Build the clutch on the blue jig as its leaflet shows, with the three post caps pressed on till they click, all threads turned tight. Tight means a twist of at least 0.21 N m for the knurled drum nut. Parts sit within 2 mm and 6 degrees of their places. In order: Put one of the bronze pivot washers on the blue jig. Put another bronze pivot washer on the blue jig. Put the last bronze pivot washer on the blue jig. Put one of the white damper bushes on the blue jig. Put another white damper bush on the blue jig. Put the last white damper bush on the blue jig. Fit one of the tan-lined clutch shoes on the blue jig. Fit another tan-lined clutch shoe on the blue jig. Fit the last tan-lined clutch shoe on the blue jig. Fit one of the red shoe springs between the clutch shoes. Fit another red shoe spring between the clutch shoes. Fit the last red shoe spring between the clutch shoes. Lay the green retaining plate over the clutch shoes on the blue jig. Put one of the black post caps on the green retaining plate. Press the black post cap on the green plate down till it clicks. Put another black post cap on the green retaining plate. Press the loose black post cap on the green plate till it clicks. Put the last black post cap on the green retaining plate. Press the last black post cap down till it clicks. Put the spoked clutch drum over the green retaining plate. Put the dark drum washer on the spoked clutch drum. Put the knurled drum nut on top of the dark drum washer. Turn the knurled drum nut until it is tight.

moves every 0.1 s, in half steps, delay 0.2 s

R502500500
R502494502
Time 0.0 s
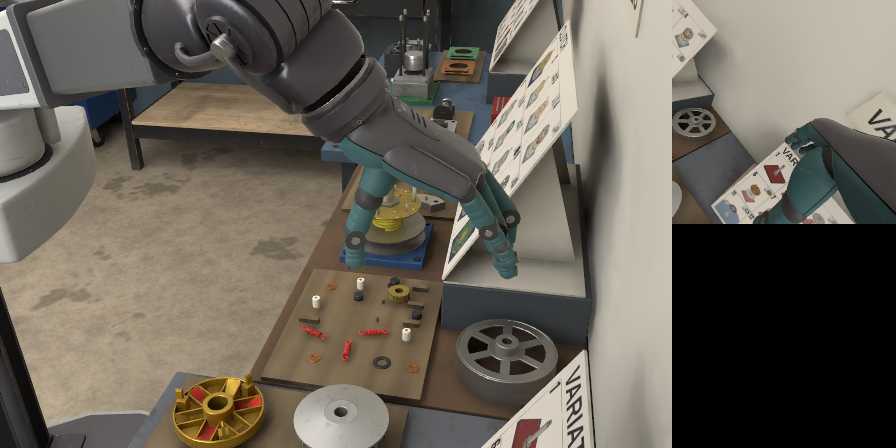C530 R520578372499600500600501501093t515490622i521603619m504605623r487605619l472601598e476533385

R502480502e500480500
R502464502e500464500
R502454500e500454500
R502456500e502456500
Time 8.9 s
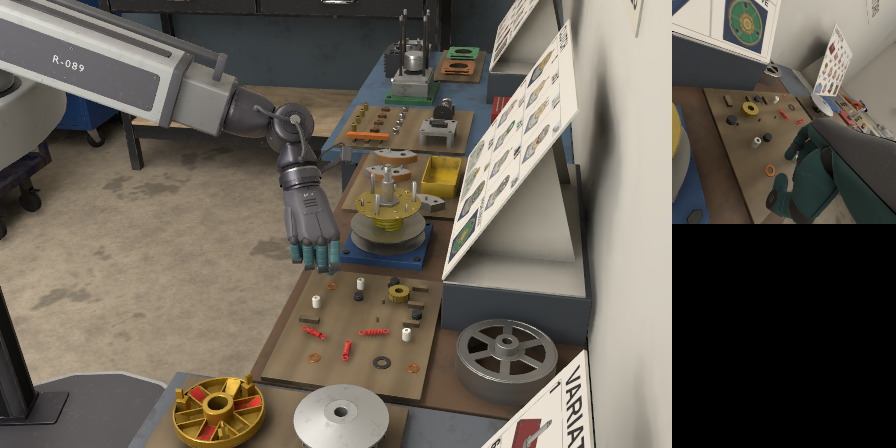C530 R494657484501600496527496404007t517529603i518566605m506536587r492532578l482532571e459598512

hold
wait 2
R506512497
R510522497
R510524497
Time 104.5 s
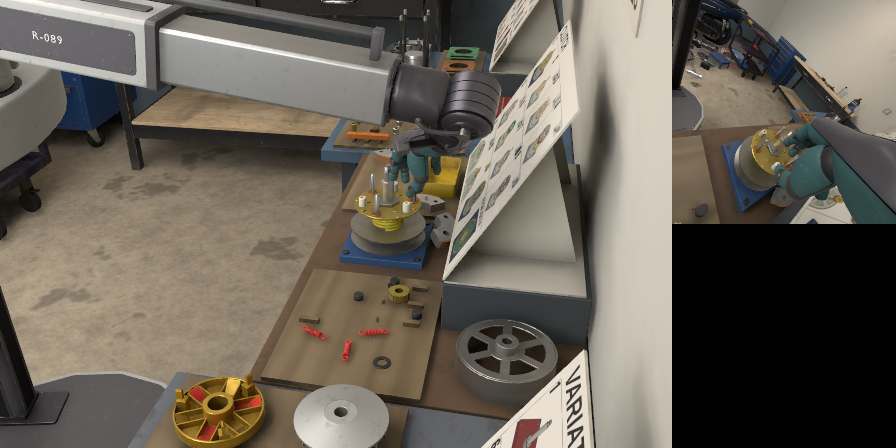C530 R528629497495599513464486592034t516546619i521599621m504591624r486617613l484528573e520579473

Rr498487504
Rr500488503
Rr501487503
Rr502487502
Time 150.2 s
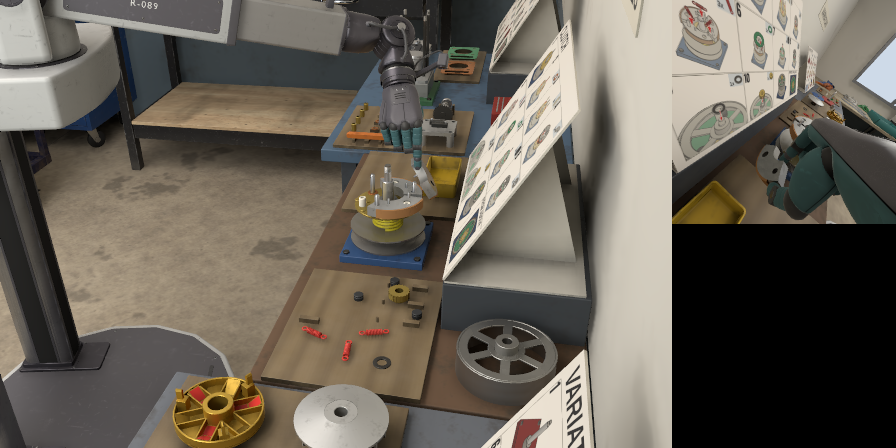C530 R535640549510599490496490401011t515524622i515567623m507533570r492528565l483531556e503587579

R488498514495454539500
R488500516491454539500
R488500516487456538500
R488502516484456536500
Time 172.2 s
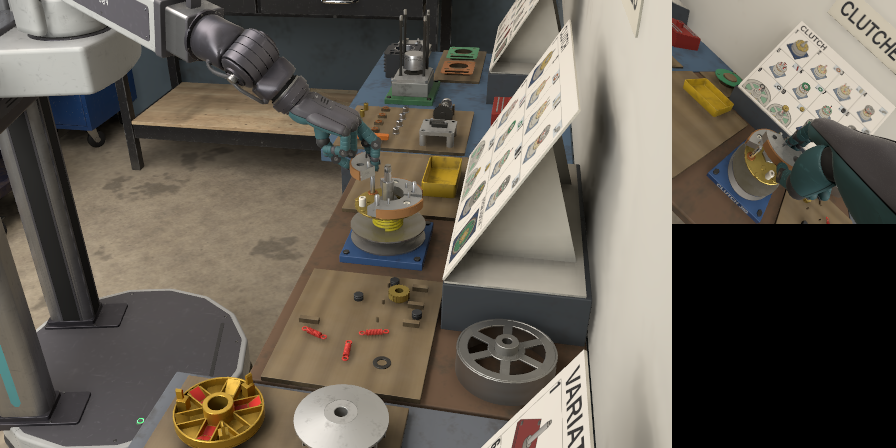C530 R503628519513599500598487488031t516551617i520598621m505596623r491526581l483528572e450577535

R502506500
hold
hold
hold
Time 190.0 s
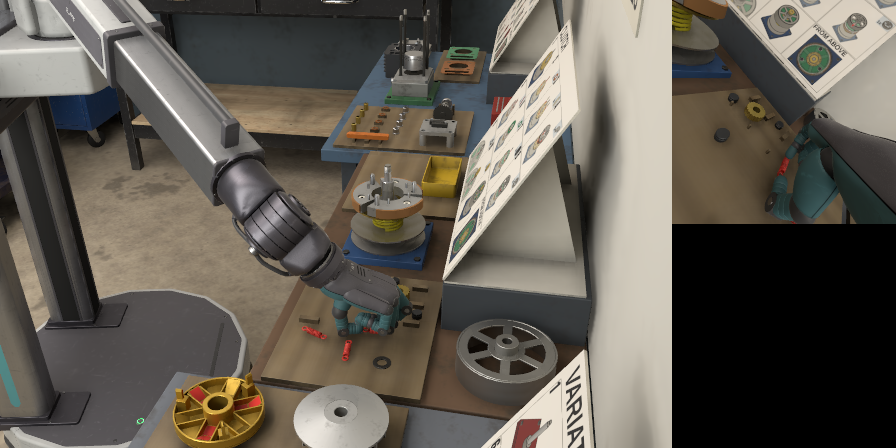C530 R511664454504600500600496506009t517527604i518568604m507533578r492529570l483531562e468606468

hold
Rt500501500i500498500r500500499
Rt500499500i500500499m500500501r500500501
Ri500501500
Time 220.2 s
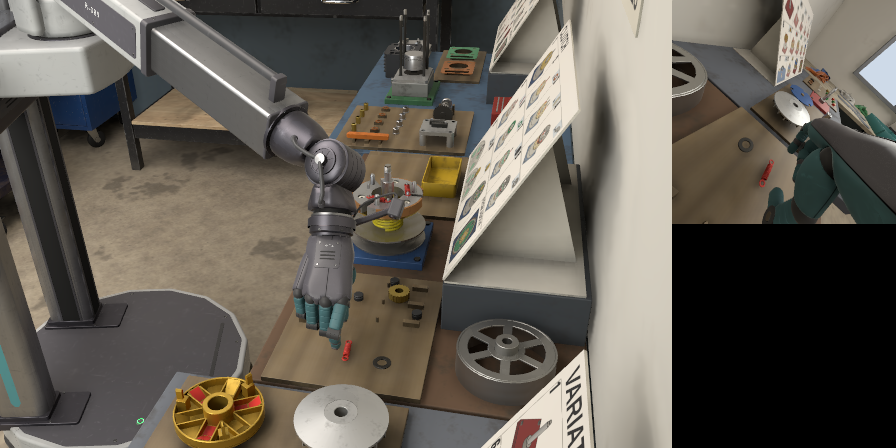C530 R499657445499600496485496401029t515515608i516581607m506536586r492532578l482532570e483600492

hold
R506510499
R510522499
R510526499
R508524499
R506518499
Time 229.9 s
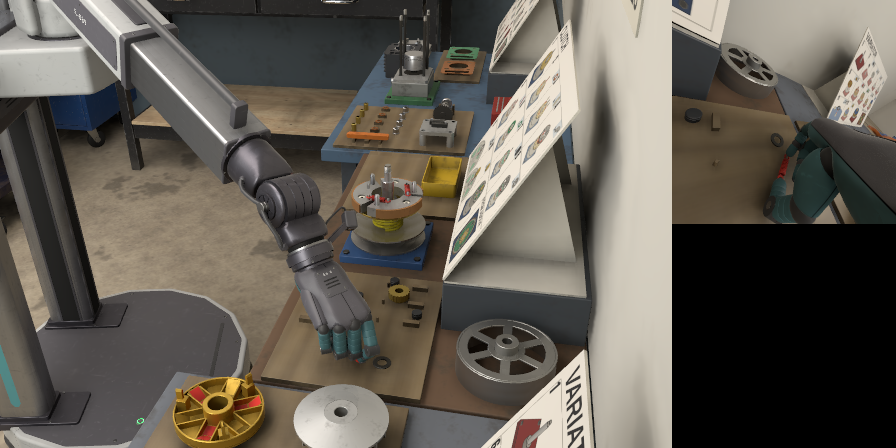C530 R503664443502600497553496415016t517523604i517573606m506536587r491532578l482532570e469606485

Ri500496499m500498496r500499496l501500496
Rm500498496r500499496
R502502500m500499496r500499496l501500497
Rm500499497r500499496
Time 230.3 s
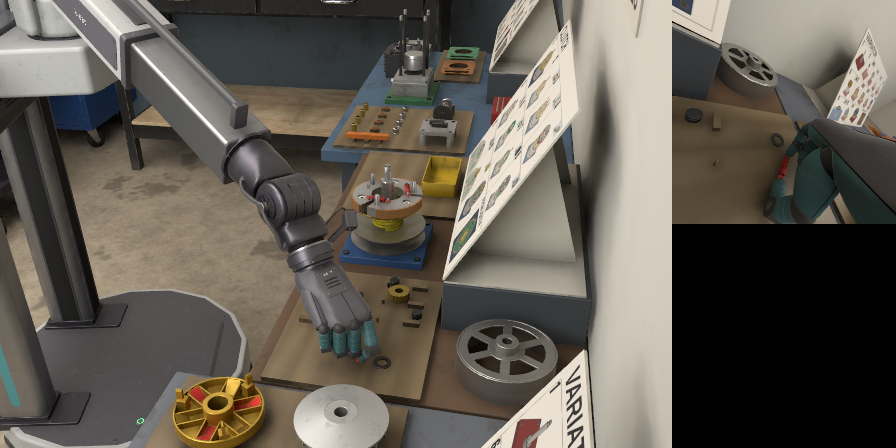C530 R503664443502600497553496415015t517523604i517573605m507534581r491530573l483531564e469606485

hold
Rm500500497r500500497
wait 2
R502490502t500505499i501494498m500500498r500500497l501500500
R499476504m500500497r500500496l501500498
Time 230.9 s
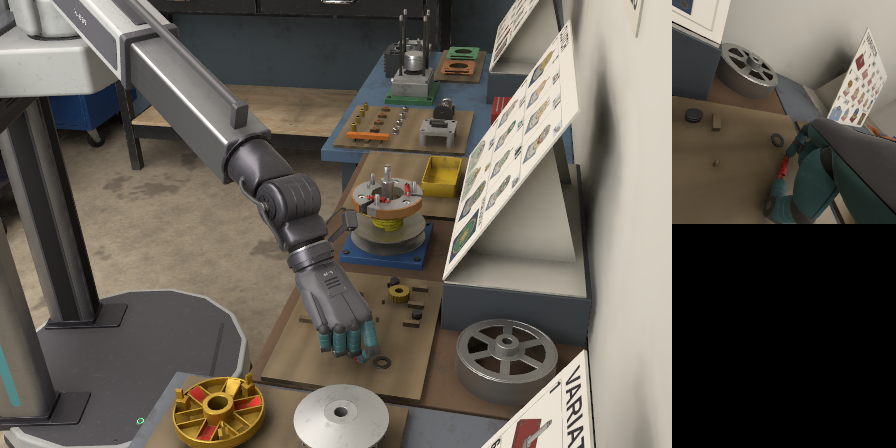C530 R503664443502600496553496415014t517523604i517573605m507533576r492529569l483531561e469607485

R490462513500508500500m500500496
R477454529500516500500r500500496l501500498
R462452553500526500500
R451454577500534500500m500500498r500500496l500500499
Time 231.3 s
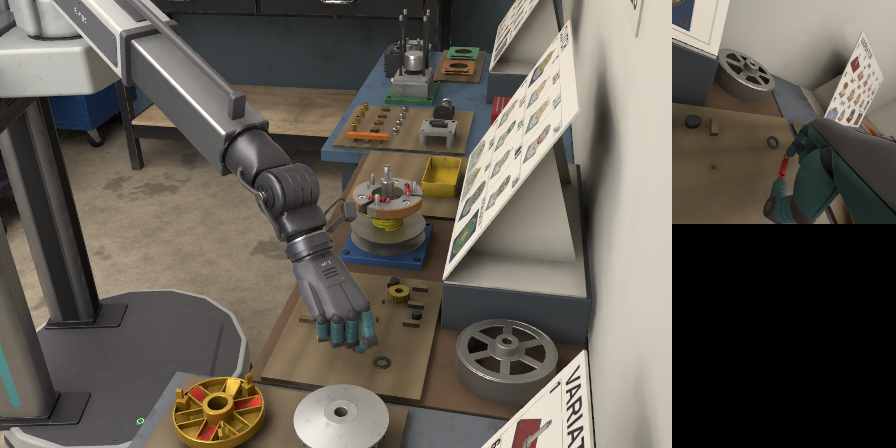C530 R502660444502600497551496414014t517523604i517572605m507533573r492529567l483531559e468602486

R449456593500544502500
R454460598500550502500
R464464603500554500500
R477466608502558500500
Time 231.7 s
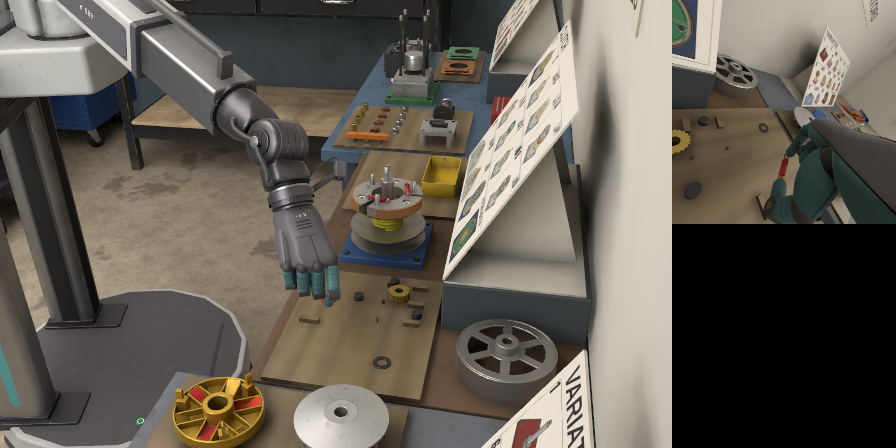C530 R493651457502600496532495405014t517523604i517572605m507533571r492529565l483531557e464593505

R491468608502560502500
R503470608502560502500
R519472608502560502500
R535474604502560504500
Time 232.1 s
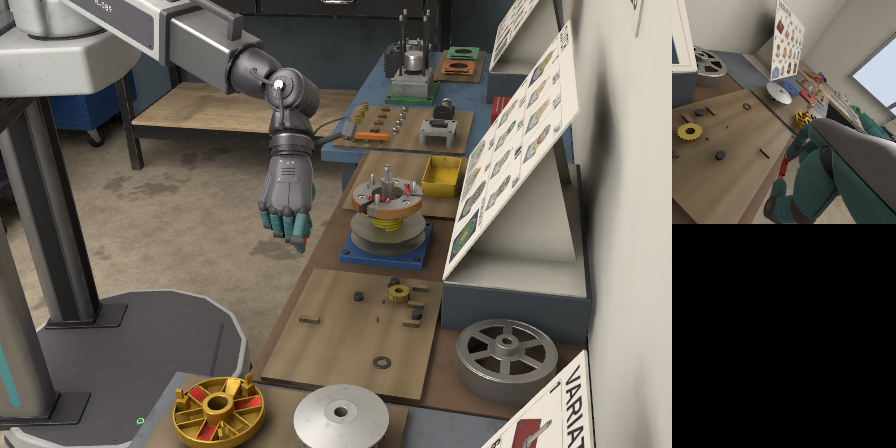C530 R486641482500600495485495401014t517523604i517572605m507533570r492529564l483531557e467586528

R553478600502558504500
R566484595502556502500
R579488585502550502500
R586492574504544501500
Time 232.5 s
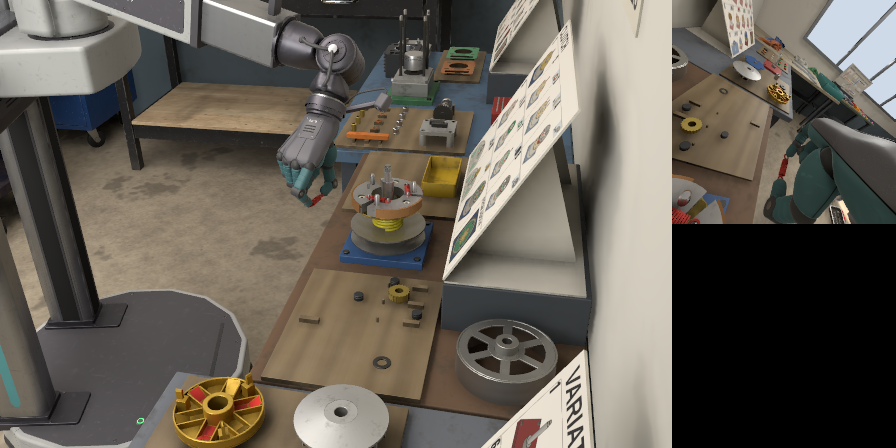C530 R492635505498600495443494418014t517523604i517572605m507533570r492529564l483531557e484581544

R582502556504536501500
R570508542502526500500
R552514526502518500500
R532518514502510500500
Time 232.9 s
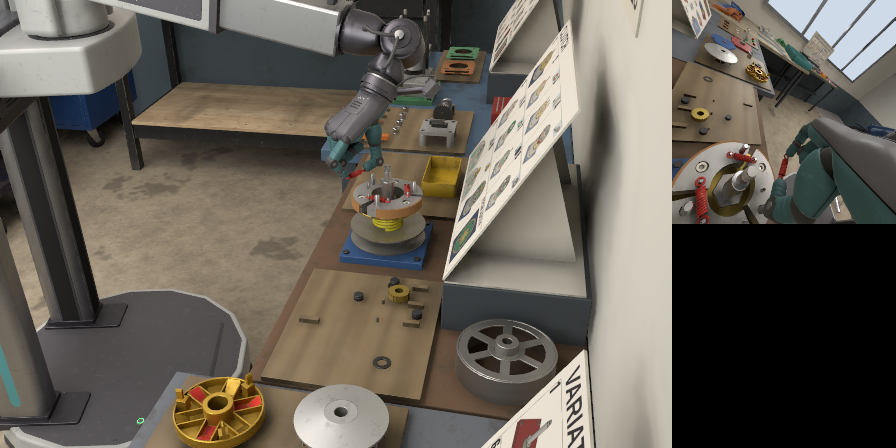C530 R508633521495600496419494441014t517523604i517572605m507533570r492529564l483531557e508580551

R517516506502504500500
R506512503
R502506500502500500500
R500502500
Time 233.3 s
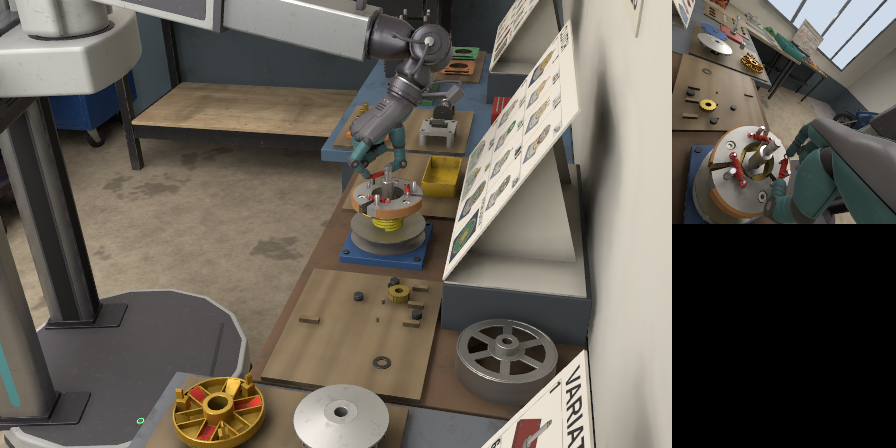C530 R516636525495600496414494449014t517523604i517572605m507533570r492529564l483531557e517583552

hold
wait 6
R500502498
hold
hold
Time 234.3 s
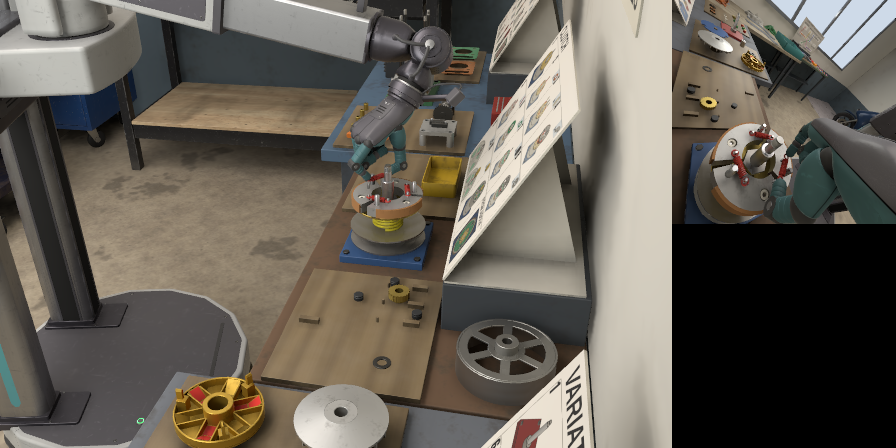C530 R516637525495600497414495449014t517523604i517572605m507533570r492529564l483531557e518583552

hold
R500500500500504500500
R500502500500510500500
R500502500500510500500
R500504500
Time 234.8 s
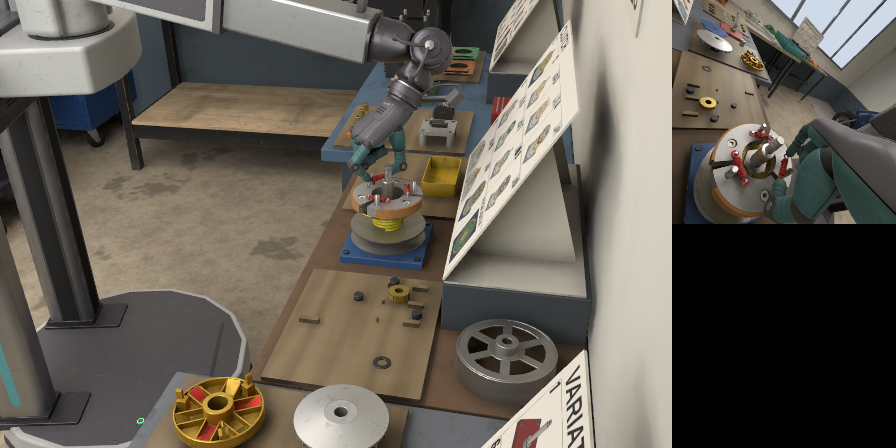C530 R516638525495600497414495450014t517523604i517572605m507533570r492529564l483531557e518583552

R500506500
R502508500
R502506500
R500506500
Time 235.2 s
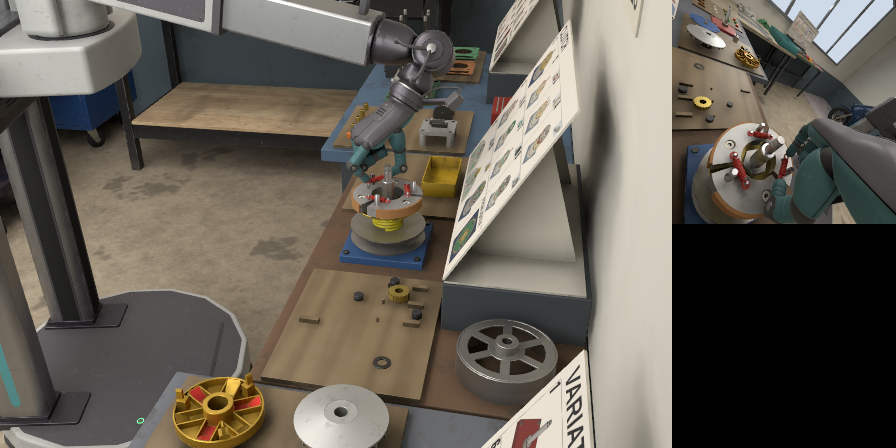C530 R516638525495600498412495454014t517523604i517572605m507533570r492529564l483531557e518584551

R500506500
R502506500
R502506500
hold
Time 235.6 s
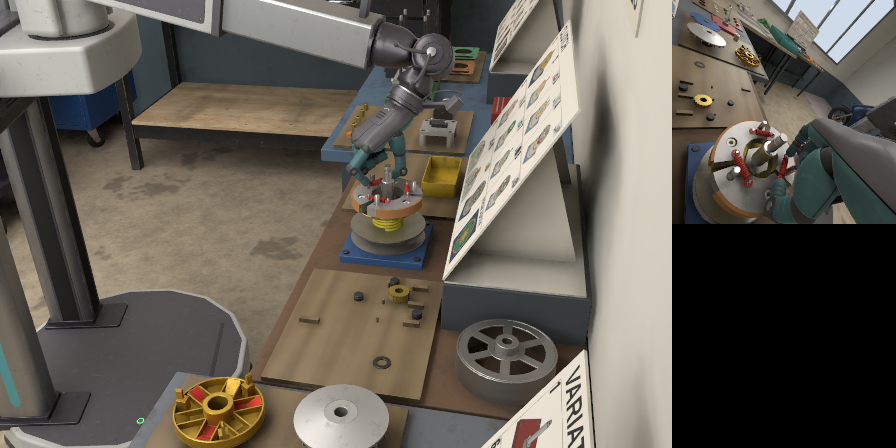C530 R516640525495600498412495454014t517523604i517572605m507533570r492529564l483531557e518585551

R502500500
hold
hold
hold
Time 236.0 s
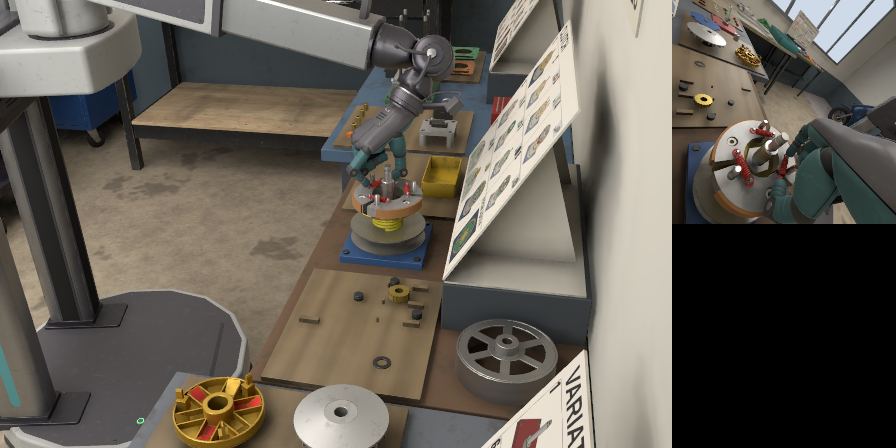C530 R516640525495600498412495454014t517523604i517572605m507533570r492529564l483531557e518586551

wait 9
Rt501506498i501495499l501500500
hold
hold
hold
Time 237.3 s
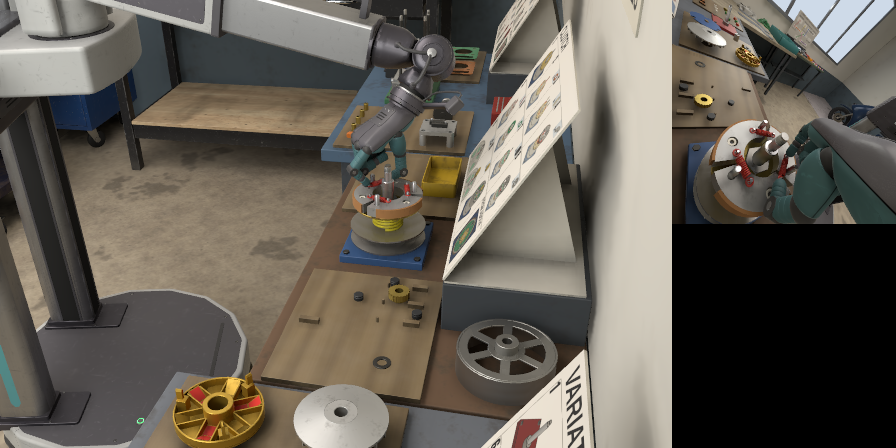C530 R516640525495600498412495454014t517523604i517572605m507533570r492529564l483531557e518586551

hold
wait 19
Rt500504499i500496499r500500499
Rt500501500i500499500r500500499
Rt500499500i500501500r499500500
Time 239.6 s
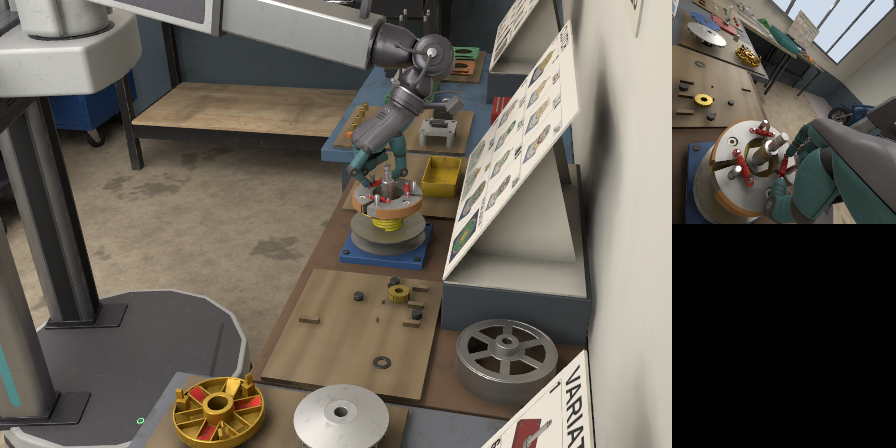C530 R516640525495600498412495454014t517523604i517573605m507533570r492529564l483531556e518586551

Rr499500500
Rt500499500i500502500r499500500
Rt500498501r500500499
Rt499497502i499504500
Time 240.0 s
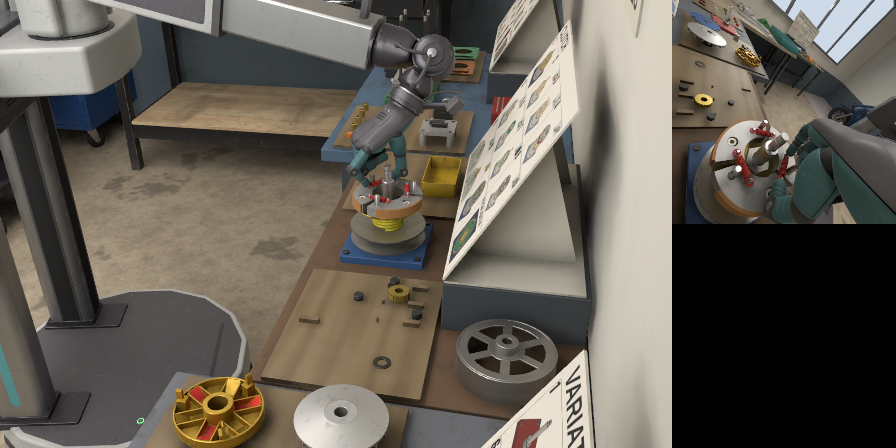C530 R516640525495600498412495454015t517523604i517574605m507533570r492529564l483531556e518586551

Rt499493503i499507502m500501506r500500503l500500502
Ri499506502m500502509r500499506l500500508
Rm500502509r499501510l500500506
R500496500m500502508l500501509
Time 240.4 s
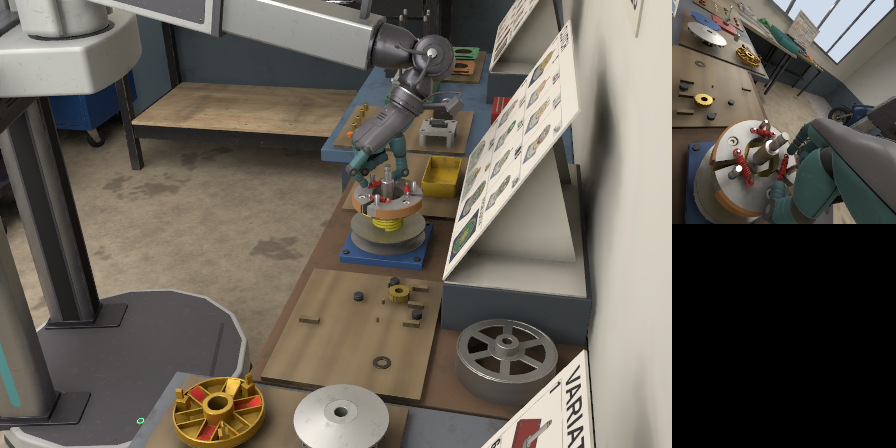C530 R516640525495600498412495454021t516519606i516578606m507533571r492529564l483531557e518586551

R500482500t499498500m500502507l500501505
R500470504500498500500m500501506r500501503
R500474520500486500500t500499500i500499500m500501504r500501503l500501502
R507482537500472500500l500501502
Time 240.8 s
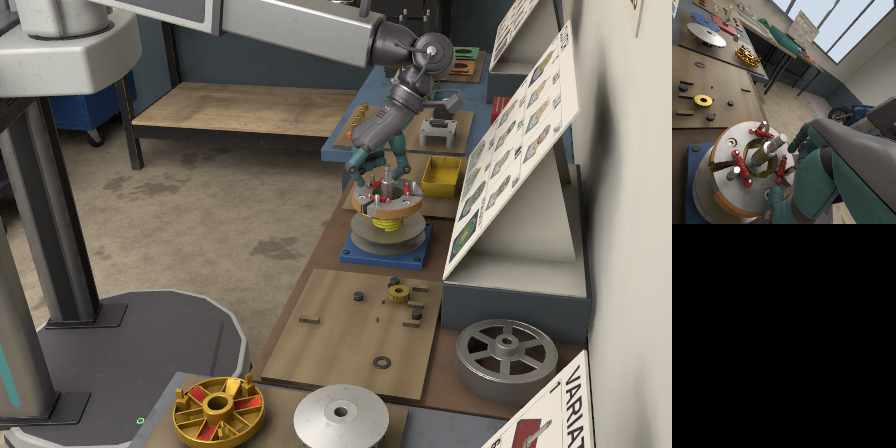C530 R516638525495600498412495454028t516515607i516581607m507535582r491530574l482531566e518584551

R524488549500456500500m500500501r500501502l500501504
R543496551500442500500
R556500545502436500500l500500502
R563502535502436500500l500500501
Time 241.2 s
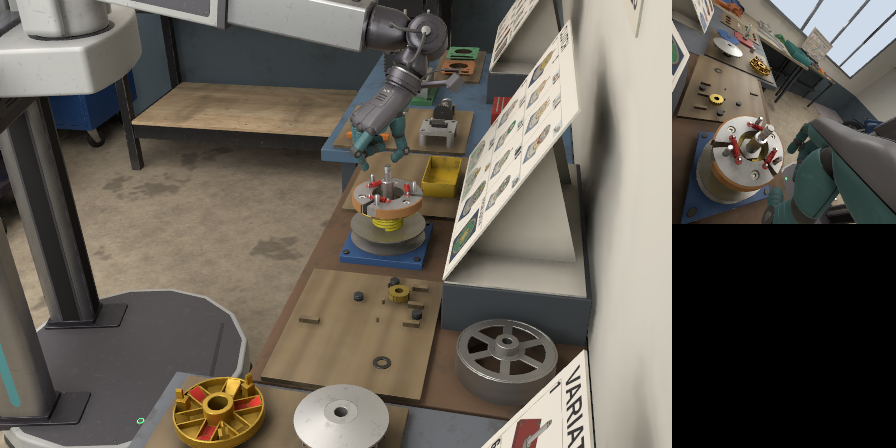C530 R517634530496600497420495441029t516515607i516580607m507536586r491531577l482532568e516580561

R561502525500444498500l500500501
R553502518500458498500
R542502511502472498500
R531500504502482498500
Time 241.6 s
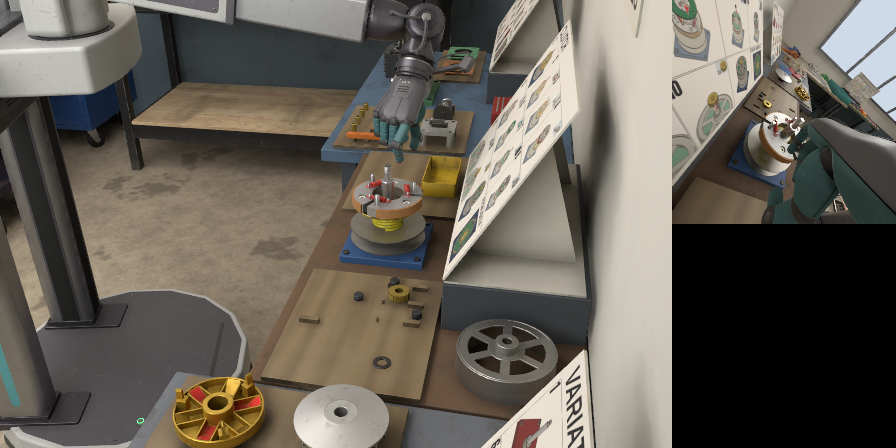C530 R531634540497600497459496409028t516515607i516580607m507536586r491531578l482532570e516580573

R514500502
hold
hold
hold
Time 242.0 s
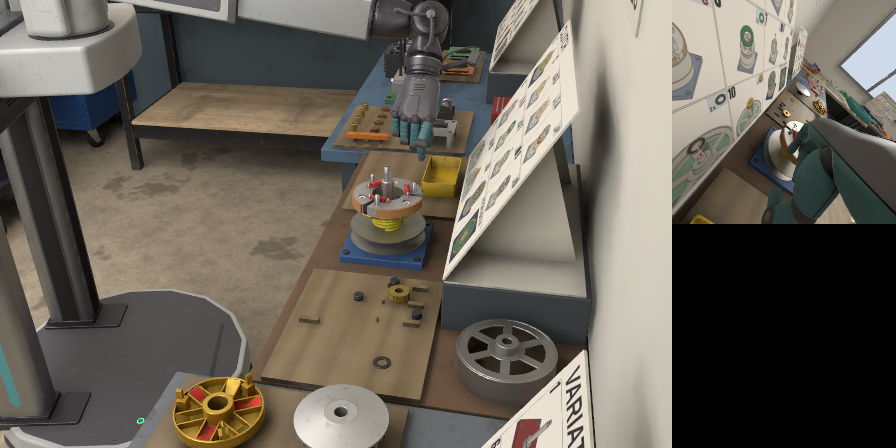C530 R537634542498600497474497404028t516515607i516580607m507536586r491531578l482532570e518580576

Rt500499502i500504501m499501502
R502500500t501489509i500517502m498512513r499503507l500501502
Rt501474512i502534499m497542528r496525529l497511519
Rt500461505i505543492m499576522r493563536l490540532
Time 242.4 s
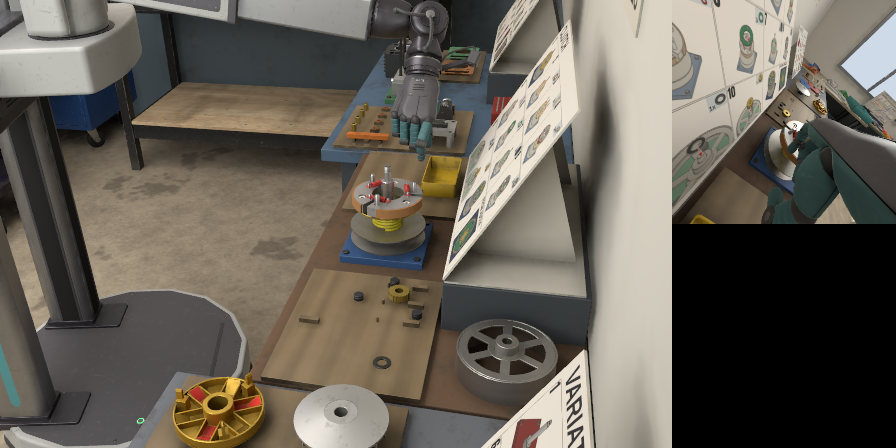C530 R537634542499600497473497404030t516514608i516582608m506536587r491531579l482532570e518580576

Rt498459490i504531491m500581505r496588518l487577516
Rt497472486i503518491m499554493r498578494l489580490
Rt499485489i502507496m499525492r502546484l491555477
Rm499511494r502518488l499522481
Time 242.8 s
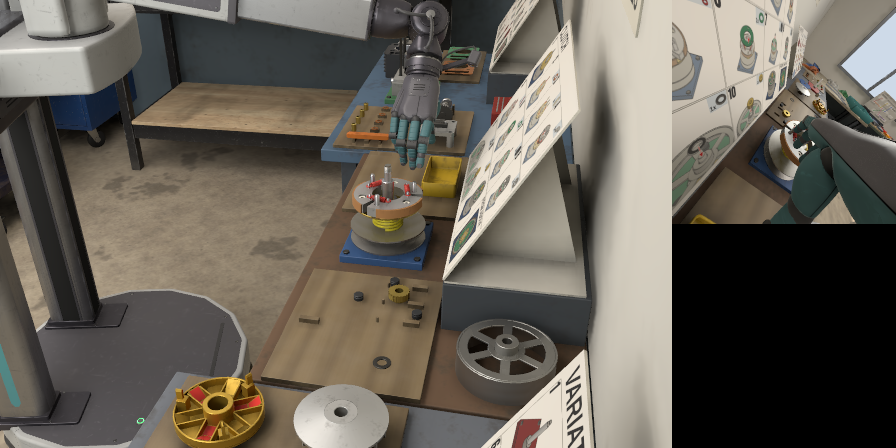C530 R537634542499600497473497404093t516476615i520626602m505615612r485602615l471586602e518580576

Rt501497496l501507491
Rt500500499i500500501m500500501r501500500l503500500
R503498512500496500500t500503501i500496504m500493506r500495505l503496505
R508494529500488500500t500507505i500492507m500490509r500492508l503493509
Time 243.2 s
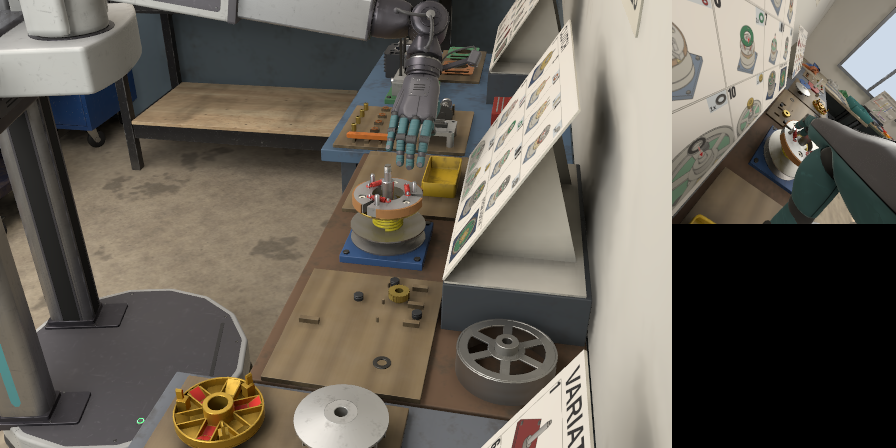C530 R537634542499600497473497404093t515463606i521630599m504631604r487632599l467623579e518580576

R515490555500474500500t500509508i500490509m500489509r500490509l503491510
R524486578500460500500t500511509i500489509m500494505r500490508l501497504
R529484591502444500500t500509506i500494504m500495503r500495504l501497503
R534484597502434502500t500505503i500495503r500496503l500498502
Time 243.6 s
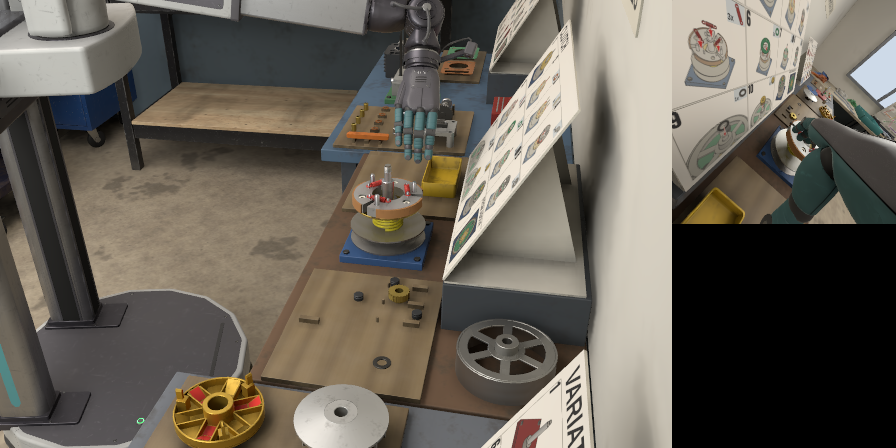C530 R539633549499600497484497401093t515469610i521623606m504622612r487625607l471617586e516579582

R540484594502428502500
R549486589502424500500
R562490577502422500500t500501500i500501500
R574494561502420500500t500504502i500496502m500497501
